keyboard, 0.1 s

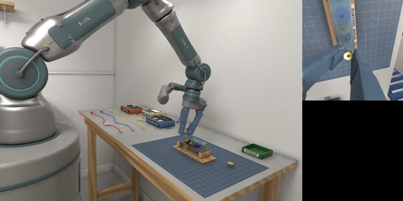R 140 268 815, -18 98 -4, -97 -18 -19, 18. Base. Camera 344, 1 17 98, 100 -4 0

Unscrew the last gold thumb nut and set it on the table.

> d1 s2 q13 x18
